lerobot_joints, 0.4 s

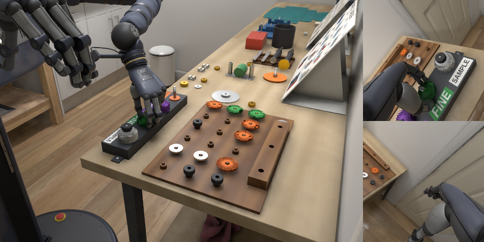R joints 97 70 -60 127 -97 97 -126, 439 -278 331, 0 0 -100, 100 0 0, 96, tips 15 -12 123, 21 106 124, 4 106 125, -13 107 122, -28 104 102. L joints 79 49 -103 132 38 -58 61, 412 83 48, 0 0 -100, -80 60 0, 43, tips 15 -16 124, 23 -74 125, 7 -74 125, -10 -42 56, -22 -42 51. Torso joints 712. Base. Camera 703 -587 472, -24 83 -51, 96 27 -1
{"right_j1.pos": 97.1, "right_j2.pos": 69.8, "right_j3.pos": -60.2, "right_j4.pos": 126.5, "right_j5.pos": -97.1, "right_j6.pos": 97.1, "right_j7.pos": -126.4, "right_grip.pos": 100, "right_thumb_x.pos": 14.9, "right_thumb_y.pos": -12.0, "right_thumb_z.pos": 123.1, "right_index_x.pos": 21.1, "right_index_y.pos": 105.6, "right_index_z.pos": 124.2, "right_middle_x.pos": 3.9, "right_middle_y.pos": 106.3, "right_middle_z.pos": 125.3, "right_ring_x.pos": -12.5, "right_ring_y.pos": 106.7, "right_ring_z.pos": 121.6, "right_little_x.pos": -28.1, "right_little_y.pos": 104.4, "right_little_z.pos": 102.2, "left_j1.pos": 79.3, "left_j2.pos": 48.7, "left_j3.pos": -102.7, "left_j4.pos": 132.1, "left_j5.pos": 38.2, "left_j6.pos": -57.9, "left_j7.pos": 61.0, "left_grip.pos": 45, "left_thumb_x.pos": 15.3, "left_thumb_y.pos": -16.1, "left_thumb_z.pos": 124.3, "left_index_x.pos": 23.4, "left_index_y.pos": -74.2, "left_index_z.pos": 125.4, "left_middle_x.pos": 6.5, "left_middle_y.pos": -74.1, "left_middle_z.pos": 125.2, "left_ring_x.pos": -10.3, "left_ring_y.pos": -42.0, "left_ring_z.pos": 56.2, "left_little_x.pos": -21.9, "left_little_y.pos": -41.8, "left_little_z.pos": 50.9, "t1.pos": 712.1, "forward.pos": 0.0, "left.pos": 0.0, "turn_left.pos": 0.0}

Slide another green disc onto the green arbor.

{"right_j1.pos": 97.1, "right_j2.pos": 69.8, "right_j3.pos": -60.2, "right_j4.pos": 126.5, "right_j5.pos": -97.1, "right_j6.pos": 97.1, "right_j7.pos": -126.3, "right_grip.pos": 100, "right_thumb_x.pos": 14.9, "right_thumb_y.pos": -12.0, "right_thumb_z.pos": 123.1, "right_index_x.pos": 21.1, "right_index_y.pos": 105.6, "right_index_z.pos": 124.3, "right_middle_x.pos": 3.9, "right_middle_y.pos": 106.3, "right_middle_z.pos": 125.3, "right_ring_x.pos": -12.6, "right_ring_y.pos": 106.7, "right_ring_z.pos": 121.6, "right_little_x.pos": -28.2, "right_little_y.pos": 104.3, "right_little_z.pos": 102.2, "left_j1.pos": 79.3, "left_j2.pos": 48.7, "left_j3.pos": -102.7, "left_j4.pos": 132.1, "left_j5.pos": 38.2, "left_j6.pos": -57.9, "left_j7.pos": 61.0, "left_grip.pos": 29, "left_thumb_x.pos": 14.4, "left_thumb_y.pos": -22.1, "left_thumb_z.pos": 123.8, "left_index_x.pos": 23.4, "left_index_y.pos": -70.2, "left_index_z.pos": 124.4, "left_middle_x.pos": 6.5, "left_middle_y.pos": -70.6, "left_middle_z.pos": 124.7, "left_ring_x.pos": -10.5, "left_ring_y.pos": -42.2, "left_ring_z.pos": 56.0, "left_little_x.pos": -21.5, "left_little_y.pos": -41.7, "left_little_z.pos": 50.8, "t1.pos": 712.1, "forward.pos": 0.1, "left.pos": 0.0, "turn_left.pos": 0.0}
